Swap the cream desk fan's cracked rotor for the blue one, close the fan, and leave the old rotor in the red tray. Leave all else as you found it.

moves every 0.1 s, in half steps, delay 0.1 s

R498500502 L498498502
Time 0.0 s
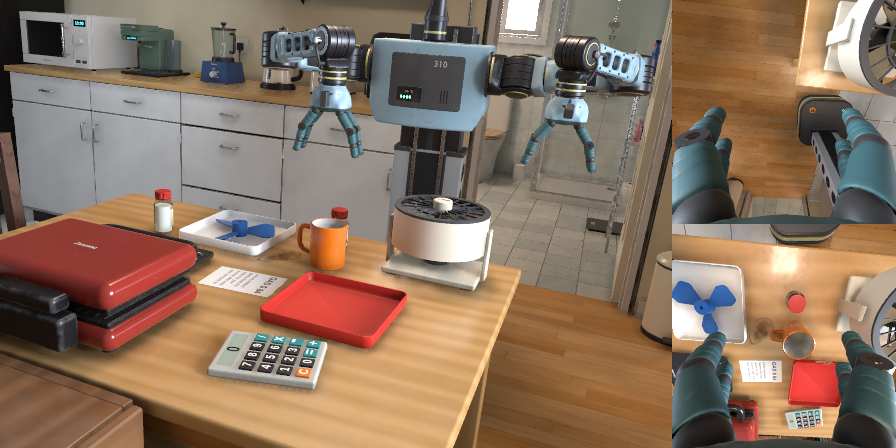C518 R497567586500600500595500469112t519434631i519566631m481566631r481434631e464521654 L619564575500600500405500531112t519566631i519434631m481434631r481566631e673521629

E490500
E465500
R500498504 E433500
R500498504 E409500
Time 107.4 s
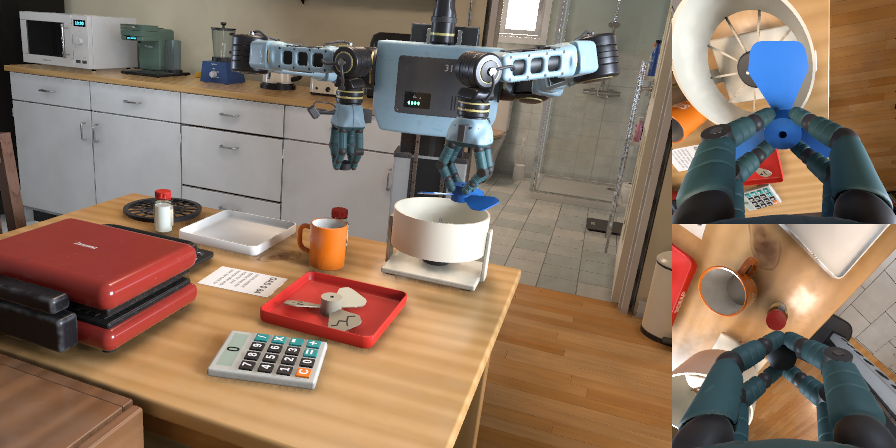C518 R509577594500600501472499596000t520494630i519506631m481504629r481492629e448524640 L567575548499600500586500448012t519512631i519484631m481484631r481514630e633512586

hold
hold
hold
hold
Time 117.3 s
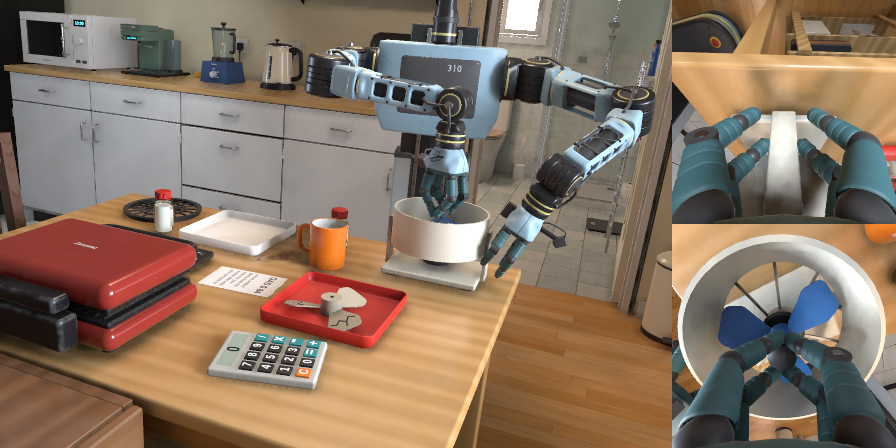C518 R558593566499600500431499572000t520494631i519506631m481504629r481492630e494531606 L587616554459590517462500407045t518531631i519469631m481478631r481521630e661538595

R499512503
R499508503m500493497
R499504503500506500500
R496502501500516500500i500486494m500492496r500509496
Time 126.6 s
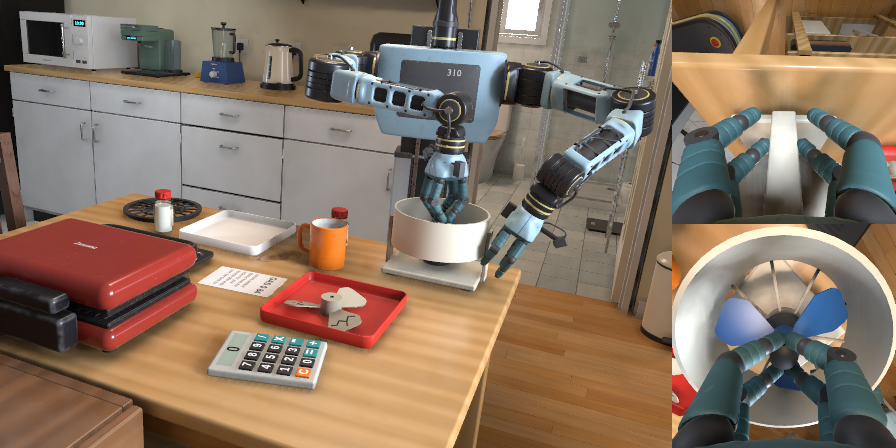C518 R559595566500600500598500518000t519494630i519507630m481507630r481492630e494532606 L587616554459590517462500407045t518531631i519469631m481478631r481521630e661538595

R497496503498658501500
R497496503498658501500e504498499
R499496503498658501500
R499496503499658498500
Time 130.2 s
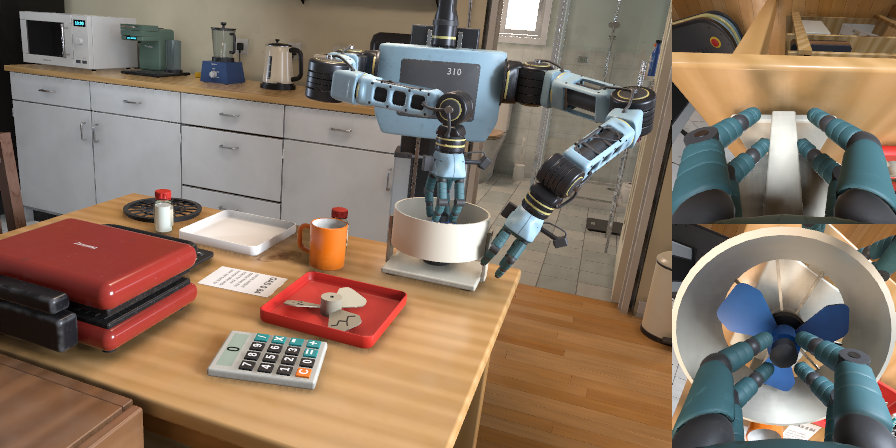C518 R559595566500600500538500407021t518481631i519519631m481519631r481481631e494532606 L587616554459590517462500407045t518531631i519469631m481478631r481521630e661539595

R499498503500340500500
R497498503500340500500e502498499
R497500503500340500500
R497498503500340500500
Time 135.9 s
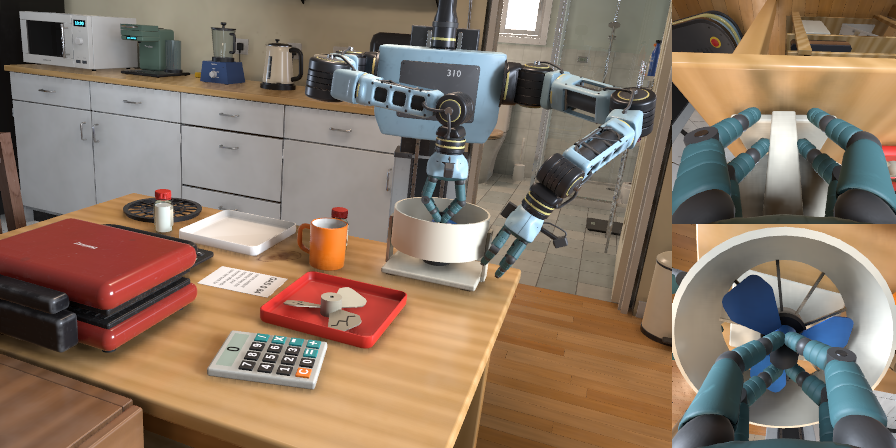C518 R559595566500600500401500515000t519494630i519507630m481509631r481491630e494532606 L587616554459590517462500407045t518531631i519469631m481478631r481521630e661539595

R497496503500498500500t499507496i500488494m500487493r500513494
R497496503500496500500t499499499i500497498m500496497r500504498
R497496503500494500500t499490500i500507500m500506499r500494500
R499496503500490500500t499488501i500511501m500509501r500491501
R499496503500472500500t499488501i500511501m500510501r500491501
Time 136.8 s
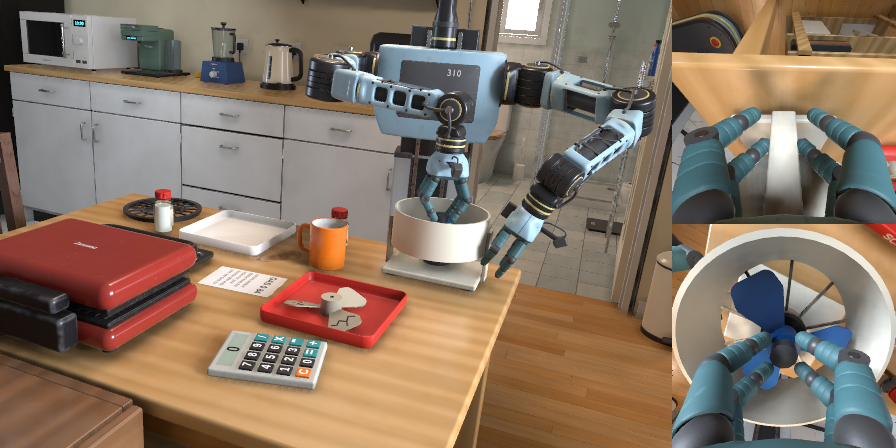C518 R559595566499600500402499480022t518481631i519519631m481519631r481481631e494533606 L587616554459590517462500407045t518531631i519469631m481478631r481521630e661539595

R497498503500344500500
R499500503502340499500e504498499
R499500503502340499500
R499498503502340499500
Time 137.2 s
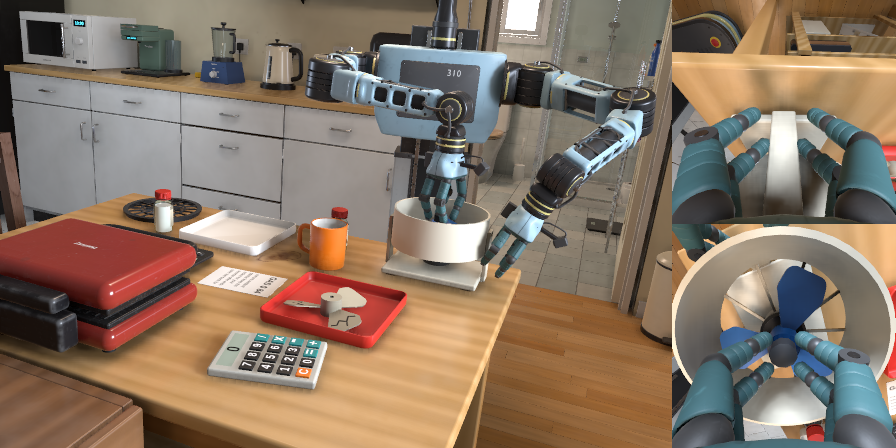C518 R559595566499600500452500412021t518481631i519518631m481518631r481481631e494532606 L587616554459590517462500407045t518531631i519469631m481478631r481521630e661539595

R499498503500340500500
R499498503500340500500e502500499
R499498503500340500500
R499498503502340499500
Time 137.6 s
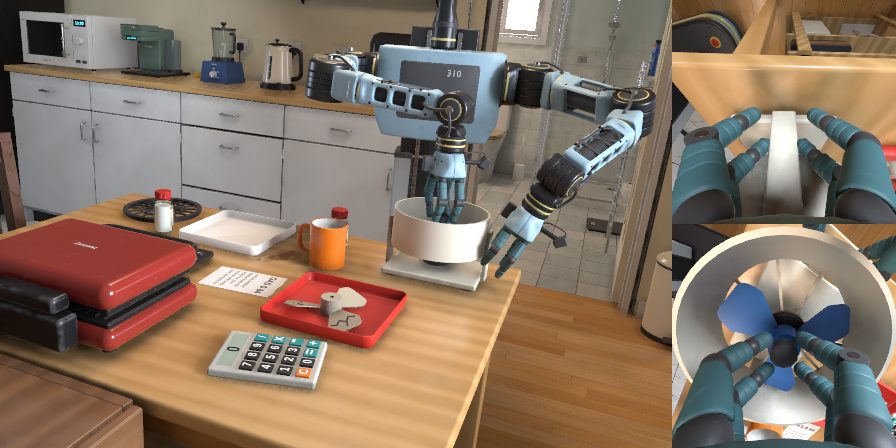C518 R559595566499600500538500408021t518481631i519518631m481518631r481481631e494533606 L587616554459590517462500407045t518531631i519469631m481478631r481521630e661539595

R499500503502340499500
R496500501502340499500e504500499
R497500503500340500500
R497498503500340500500
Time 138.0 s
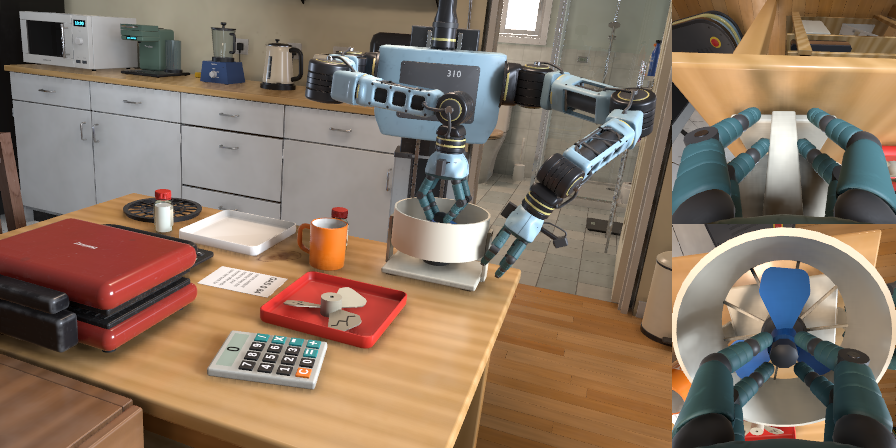C518 R559595566500600500596500472021t518481631i519518631m481518631r481481631e494533606 L587616554459590517462500407045t518531631i519469631m481478631r481521630e661539595

R499498503500340500500
R499498503500340500500e504498499
R499498503500340500500
R499498503500340500500
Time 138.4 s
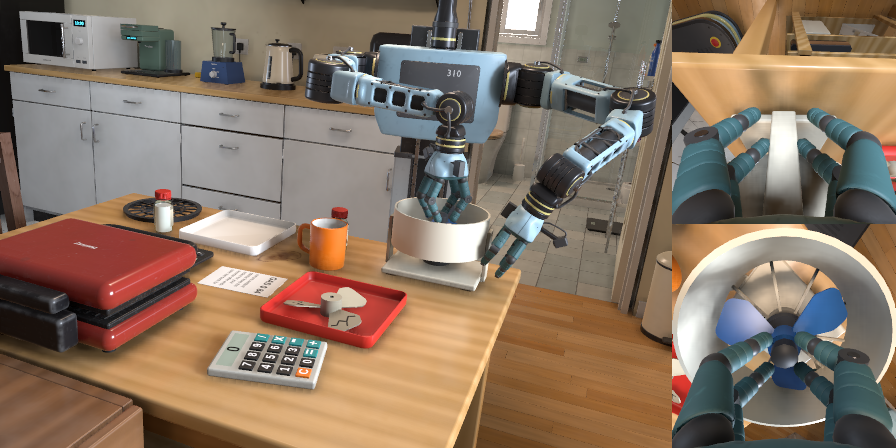C518 R559595566500600500582500558021t518481631i519518631m481518631r481481631e494533606 L587616554459590517462500407045t518531631i519469631m481478631r481521630e661539595

R499498503500340500500
R499500503500340500500e504498499
R499500503500340500500
R499498503500340500500
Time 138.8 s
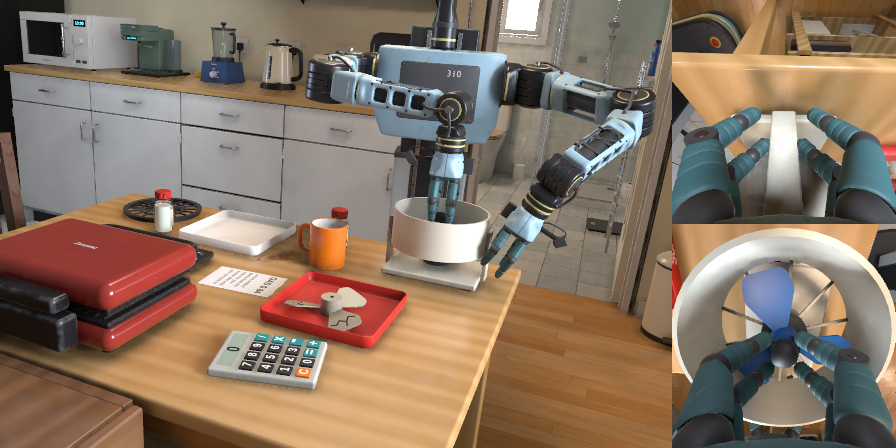C518 R559595566500600500506500600021t518481631i519518631m481518631r481481631e494533606 L587616554459590517462500407045t518531631i519469631m481478631r481521630e661539595

R499498503500348500500
R497498503500390500500
R497498503500438500500
hold
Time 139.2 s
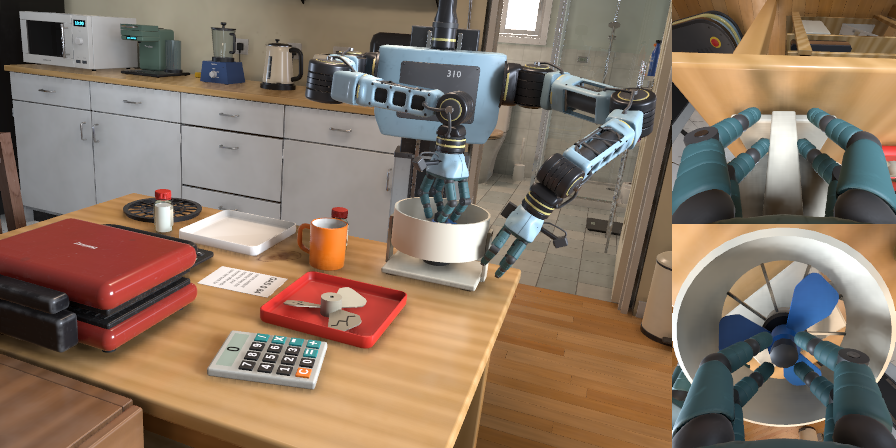C518 R559595566500600500435500576021t518481631i519518631m481518631r481481631e494534606 L587616554459590517462500407045t518531631i519469631m481478631r481521630e661539595

hold
hold
hold
Rt500505500i500495500m500495500r500506500
R498500501500502500500
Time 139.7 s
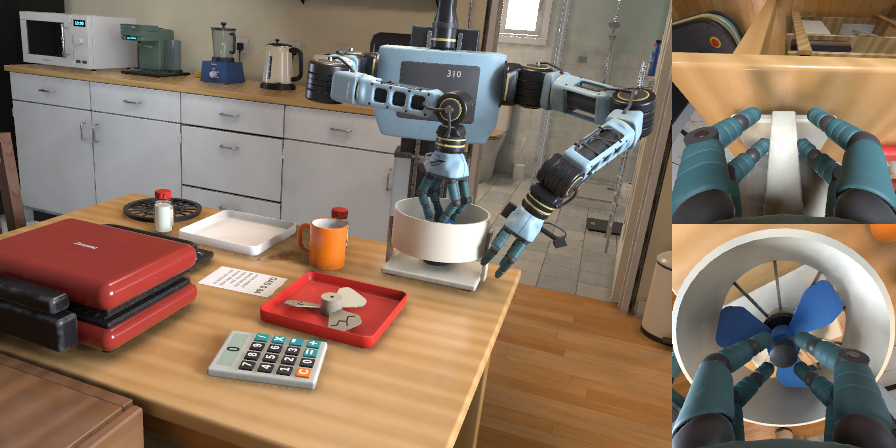C518 R559595566499600500431500572021t518481631i519518631m481518631r481482631e494534606 L587616554459590517462500407045t518531631i519469631m481478631r481521630e661539595

R498500501500504500500t500505500i500495500m500495500r500506500
R499500503500506500500t500505500i500495500m500495500r500506500
R499498503500508500500t500505500i500495500m500495500r500506500e504492499
R497498503500516500500t500505500i500495500m500499500r500501500
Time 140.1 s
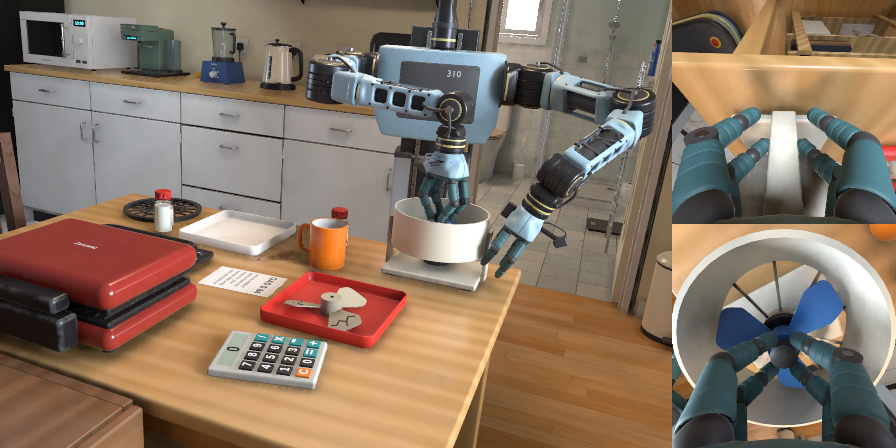C518 R559595566499600500432499574008t518488631i519512631m481513631r481488632e494534606 L587616554459590517462500407045t518531631i519469631m481478631r481521630e661539595

R497498503499538498500t500505500i500499500m500501500
R497498503499564498500t500502499i500496498m500495498r500506498
R499498503500600500500t500505497i500491496m500488495r500513495
R499500503500628500500t500507496i500488495m500485494r500515494
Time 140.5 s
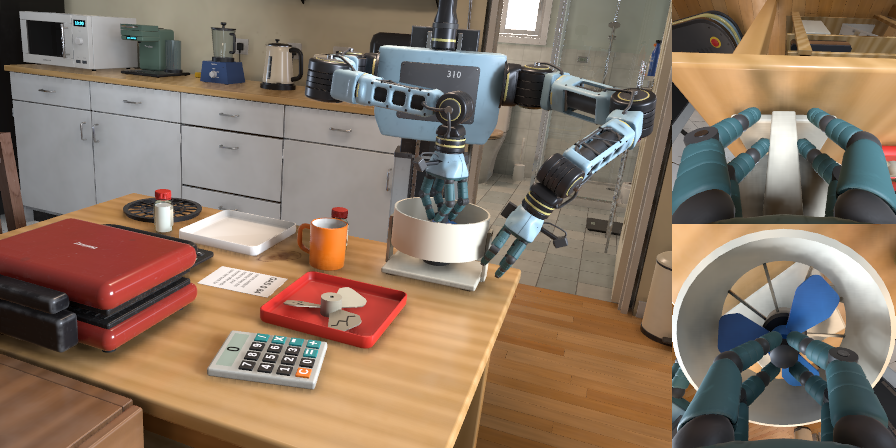C518 R559595566500600500451500587003t519490631i519510631m481512631r481490632e494533606 L587616554459590517462500407045t518531631i519469631m481478631r481521630e661539595

R499498503500646500500i500489495e506496498
R499498503498654501500t500507497i500488494m500486494r500514493
R499498503498656501500t500508496i500487493m500485493r500515492
R499498503498658501500i500486493m500485493r500516492
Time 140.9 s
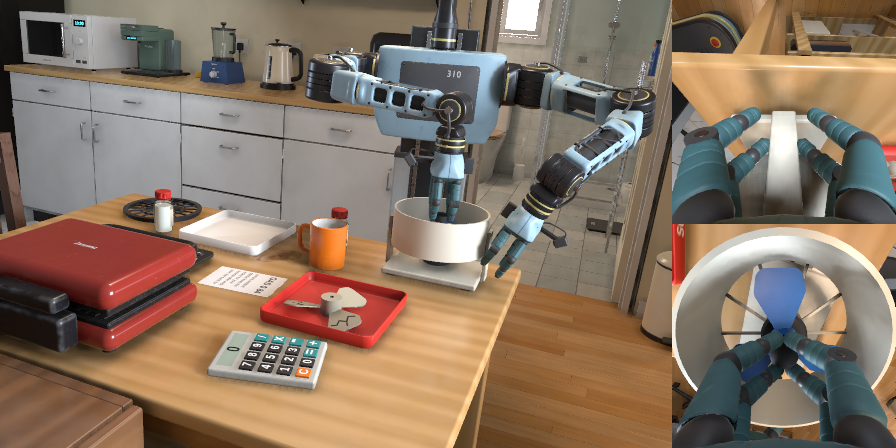C518 R559595566500600500529500596000t519493630i519507630m481509630r481493631e494533606 L587616554459590517462500407045t518531631i519469631m481478631r481521630e661539595

R497496503500658500500e504498499
R496496501500658500500
R496496501499658498500t499507497
R499496503497658499500
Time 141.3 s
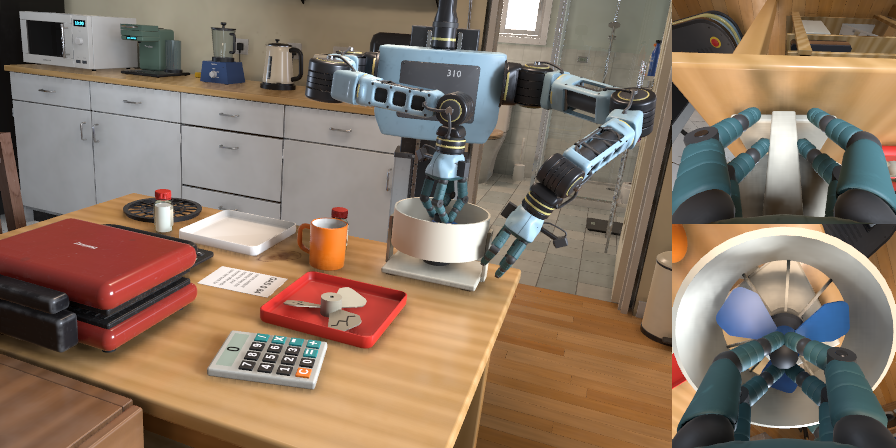C518 R559595566499600500592500539000t519493629i519507630m481508630r481493631e494533606 L587616554459590517462500407045t518531631i519469631m481478631r481521630e661539595

R499496503498658501500e504498499
R499496503500658500500
R499496503500658500500
R497496503499658498500
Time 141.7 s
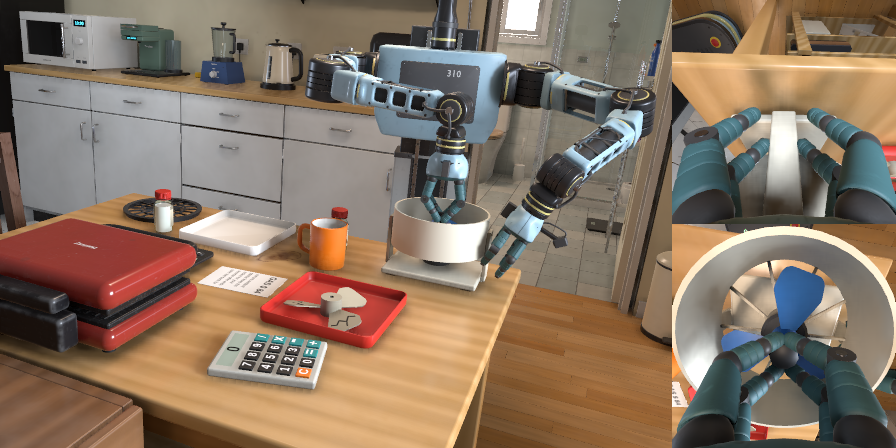C518 R559595566499600500589501454000t519493629i519507630m481508630r481493631e494533606 L587616554459590517462500407045t518531631i519469631m481478631r481521630e661539595

R497498503497658499500e498500501
R497498503498658501500
R497498503500658500500e504494499
R497498503500658500500
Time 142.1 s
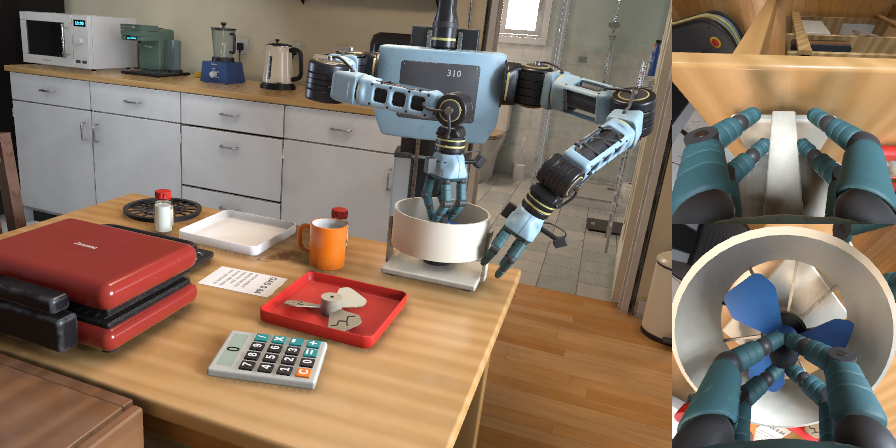C518 R559595566500600500520500402000t519493629i519507630m481508630r481493631e494533606 L587616554459590517462500407045t518531631i519469631m481478631r481521630e661538595

R497496503500658500500
R499496503498658501500e504496499
R499496503498658501500
R499496503498658501500
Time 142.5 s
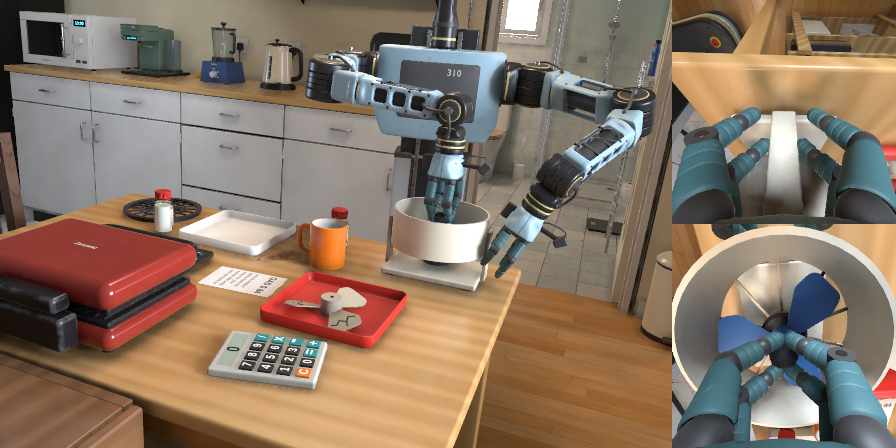C518 R559595566500600500437500422000t519493629i519507630m481508630r481493631e494533606 L587616554459590517462500407045t518531631i519469631m481478631r481521630e661539595

R499498503498658501500
R499498503500650500500e504496499
R499496503500608500500
R499496503500562500500
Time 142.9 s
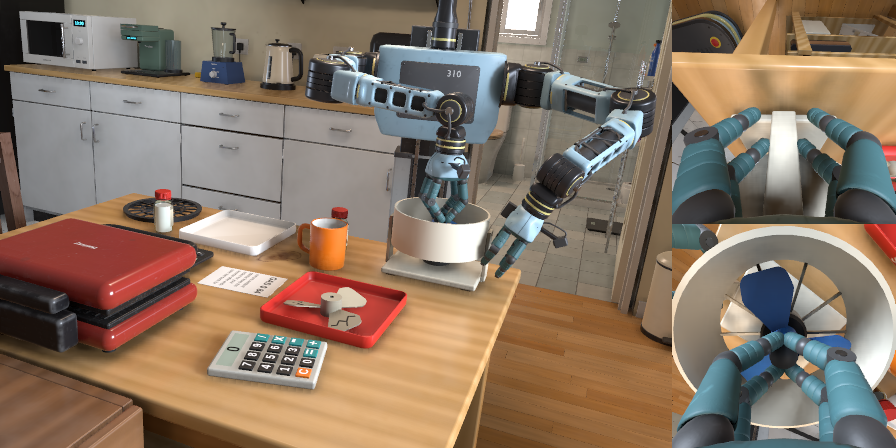C518 R559595566500600500400500497000t519493629i519507630m481508630r481493631e494532606 L587616554459590517462500407045t518531631i519469631m481478631r481521630e661539595

hold
hold
hold
hold
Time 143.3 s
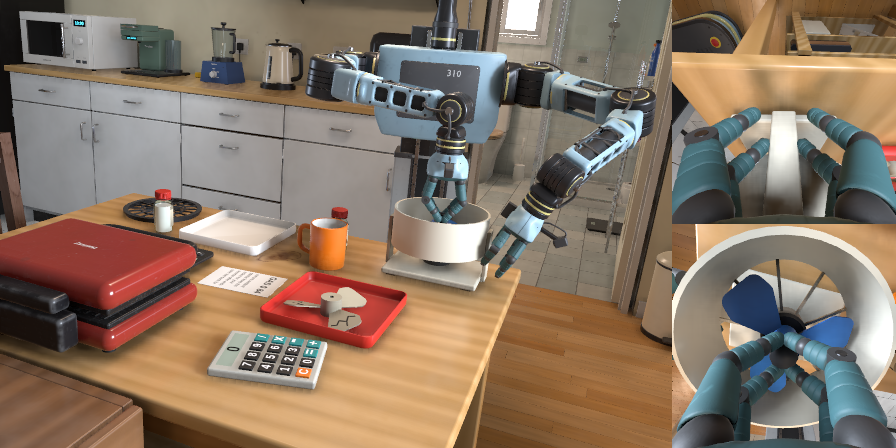C518 R559595566499600500401499515000t519493629i519507630m481508630r481493631e494532606 L587616554459590517462500407045t518531631i519469631m481478631r481521630e661539595

R496496501499498498500t499506497i500489494m500488494r500513493
R496496501499496498500t499499500i500498498m500497498r500503497
R496496501500494500500t499491501i500508501m500507500r500493500
R498498501500490500500t499489502i500511502m500510501r500490501
R499498503500472500500t500489502i500512502m500511501r500489501
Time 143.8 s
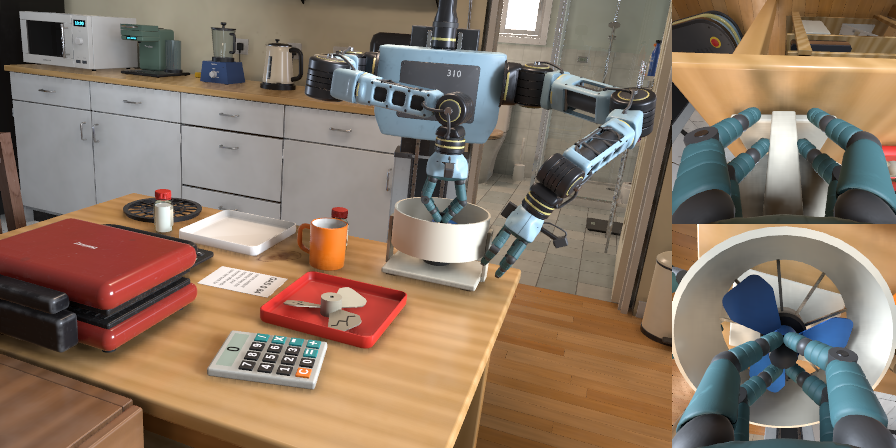C518 R559595566500600500401500512005t519488630i519510630m481511630r481489631e494532606 L587616554459590517462500407045t518531631i519469631m481478631r481521630e661539595

R499498503500448500500i500509501r500491500
R497500503500412500500t500498500i500503500m500503500r500496500
R497500503500380500500t500501500r500500499
R499500503500358500500m500499500r500501500e504500499
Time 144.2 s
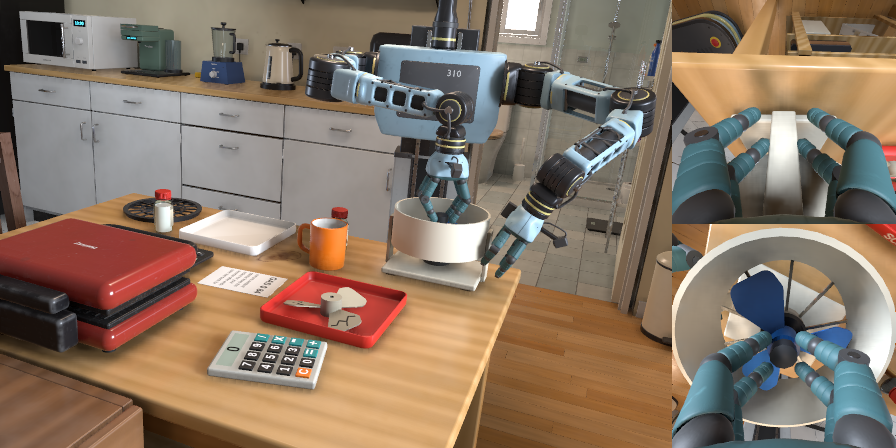C518 R559595566500600500402500480023t519480631i519519631m481520631r481480631e494533606 L587616554459590517462500407045t518531631i519469631m481478631r481521630e661539595

R499498503500348500500
R499498503500346500500r500501500
R499498503500344500500
R499498503502344499500e502498499
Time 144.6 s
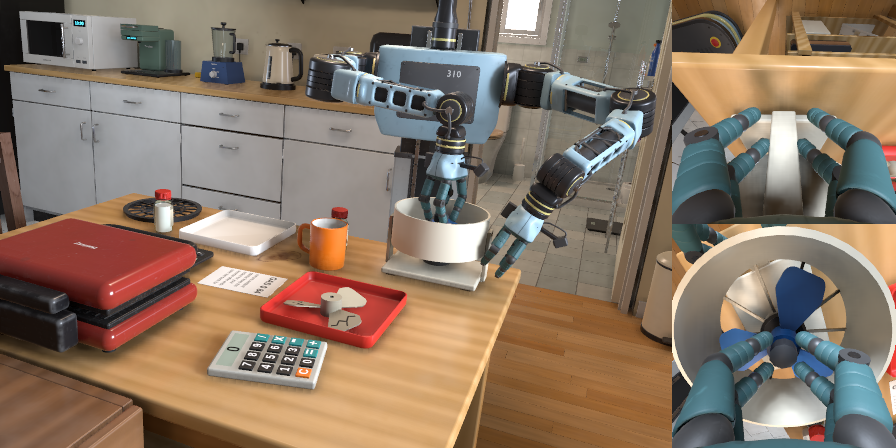C518 R559595566499600500449500414021t519482631i519519631m481519631r481481631e494533606 L587616554459590517462500407045t518531631i519469631m481478631r481521630e661539595

R499498503502344499500
R499498503502346499500
R497500503500346500500
R497500503500344500500e502502499
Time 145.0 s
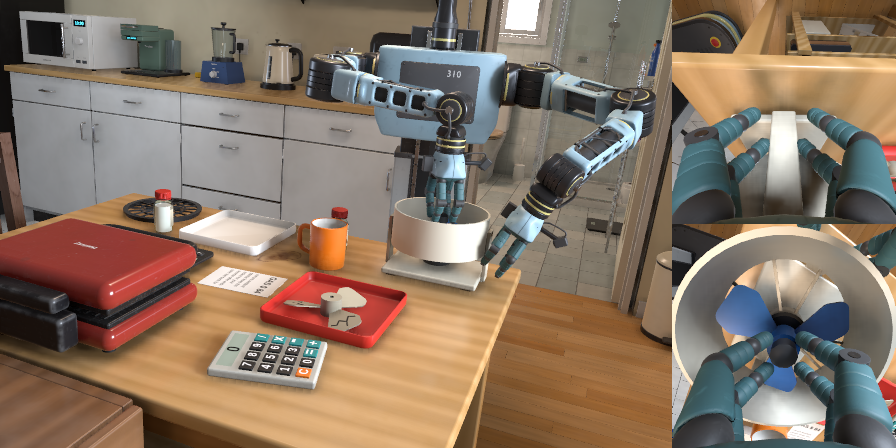C518 R559595566499600500533500406021t519482631i519519631m481519631r481481631e494533606 L587616554459590517462500407045t518531631i519469631m481478631r481521630e661539595

R497498503500344500500
R499498503502344499500
R499498503502344499500e504498499
R499498503500344500500
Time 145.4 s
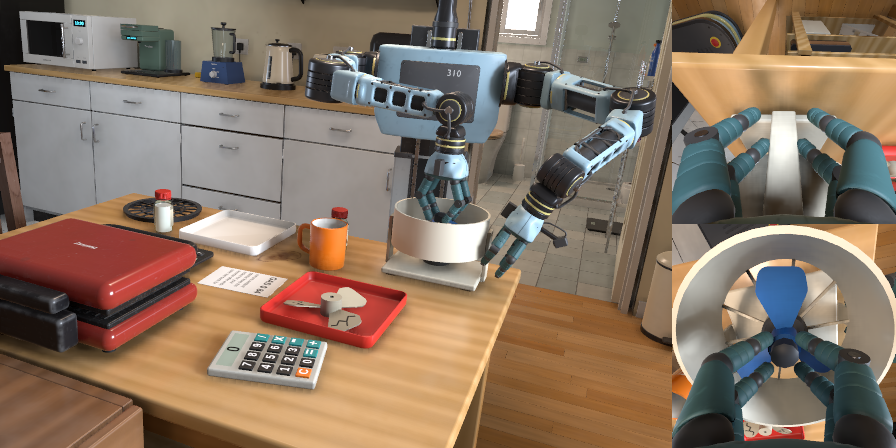C518 R559595566500600500594500465021t519482631i519519631m481519631r481481631e494533606 L587616554459590517462500407045t518531631i519469631m481478631r481521630e661539595

R499498503500344500500
R499498503500344500500
R499500503500344500500e504498499
R499500503500344500500
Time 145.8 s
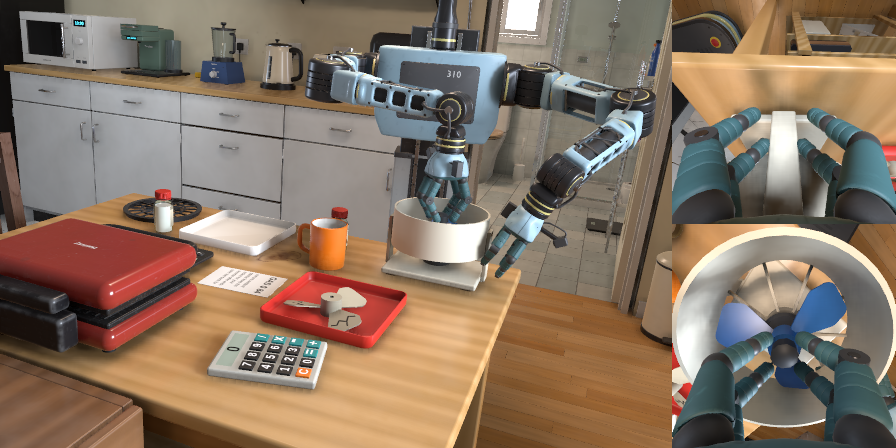C518 R559595566500600500587500549021t519482631i519519631m481519631r481481631e494534606 L587616554459590517462500407045t518531631i519469631m481478631r481521630e661539595

R499498503500354500500
R499498503500394500500
R499498503500440500500
hold
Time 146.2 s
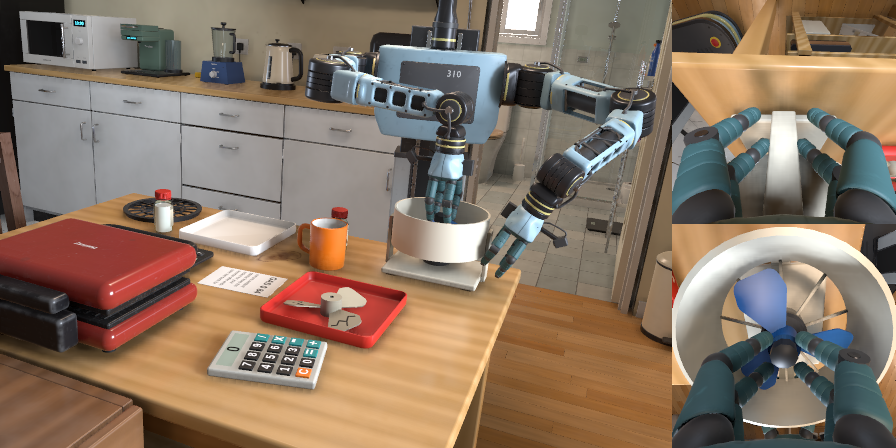C518 R559595566500600500531500595021t519482631i519519631m481519631r481481631e494533606 L587616554459590517462500407045t518531631i519469631m481478631r481521630e661539595

hold
hold
hold
R496498501t500506500i500495500m500495500r500505500
R496498501500502500500
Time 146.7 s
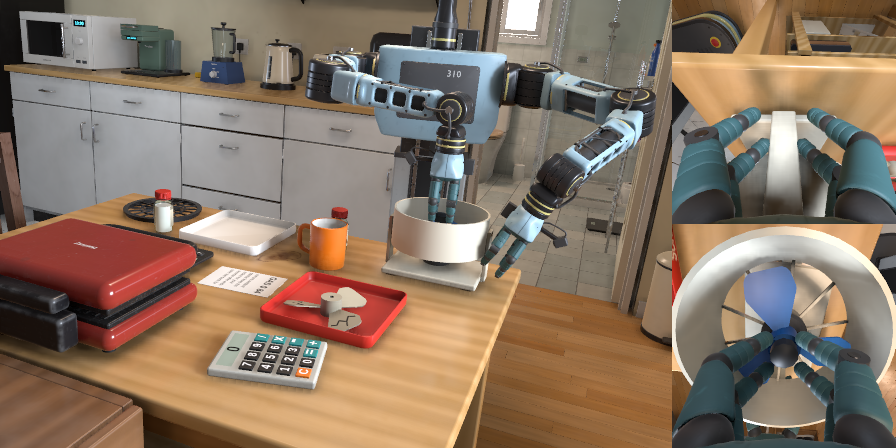C518 R559595566500600500525500597021t519482631i519519631m481519631r481481631e494533606 L587616554459590517462500407045t518531631i519469631m481478631r481521630e661539595

R497498503500504500500t500506500i500495500m500495500r500505500
R497498503i500495500m500495500r500505500
R497498503500508500500t500510496i500486495m500486495r500513495
R497498503500516500500t500518491i500475487m500474487r500525487
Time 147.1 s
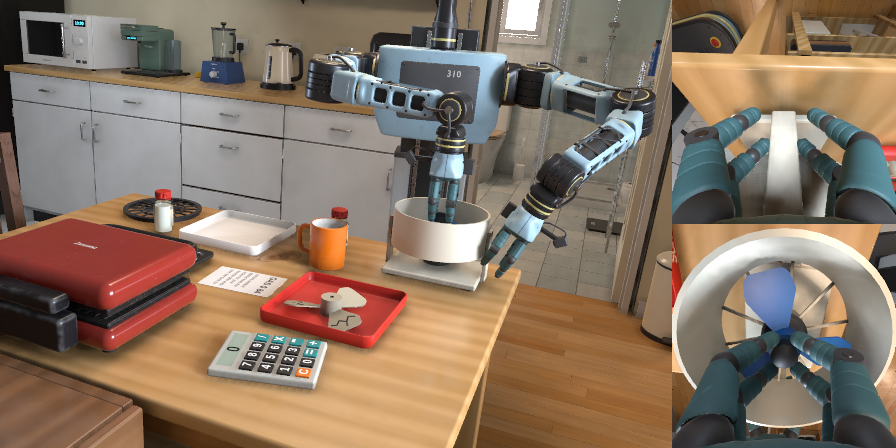C518 R559595566500600500527500596007t519489631i519512631m481513631r481487631e494533606 L587616554459590517462500407045t518531631i519469631m481478631r481521630e661539595

R497498503500538500500t500511495i500484492m500483492r500517492
R499498503500564500500t500506498i500491496m500488494r500512495e504494499
R497498503498598501500t499503499i500495498m500492496r500508497
R499498503498624501500t499502500i500497499m500494498r500506498
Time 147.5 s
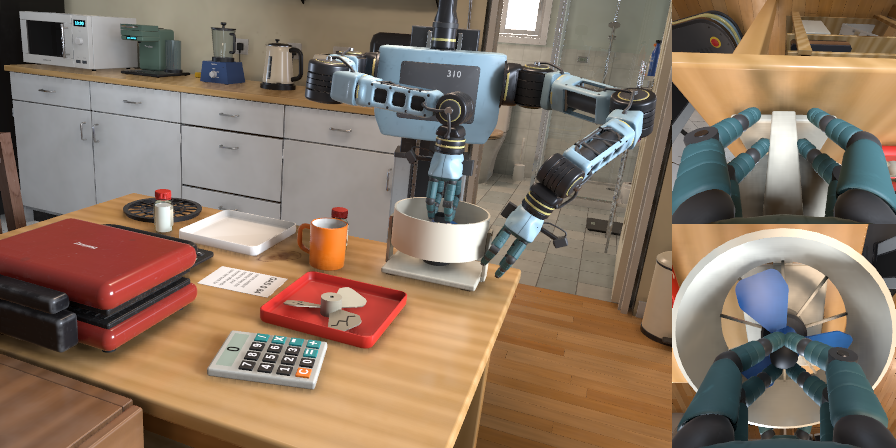C518 R559595566500600500549500587000t519494629i519507629m481510630r481490630e494533606 L587616554459590517462500407045t518531631i519469631m481478631r481521630e661539595

R499498503497640499500t499501500i500498499m500495498r500505498
R498498501499646498500i500498499m500495498r500504498
R498498501499648498500t499501500i500499500m500496499r500503499e502500499
R498498501500650500500t499500500i500499500m500497499r500502499
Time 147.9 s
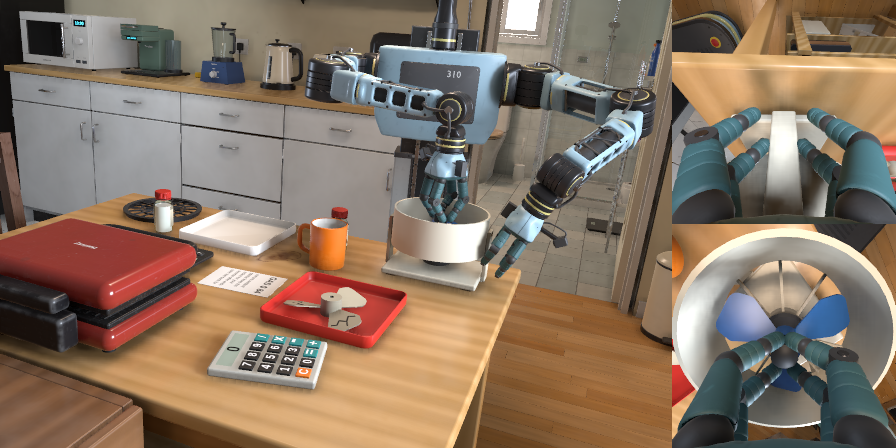C518 R559595566500600500596500529000t519493630i519508630m481511631r481490630e494534606 L587616554459590517462500407045t518531631i519469631m481478631r481521630e661539595

R498498501500650500500t500499500i500501500m500498499r500501500
R496498501500650500500e502498499
R496498501500650500500i500501500m500498499r500501500
R496498501498650501500
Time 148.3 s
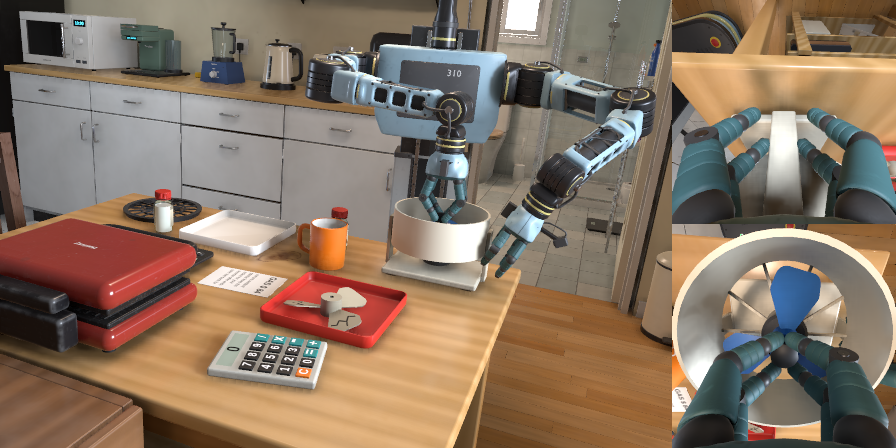C518 R559595566500600500586501449000t519493630i519509630m481511631r481489631e494533606 L587616554459590517462500407045t518531631i519469631m481478631r481521630e661539595

R496498501498650501500t499499501m500499500r500500499e502496499
R496498501498650501500i500501501
R496498501497650499500
R496498501497650499500
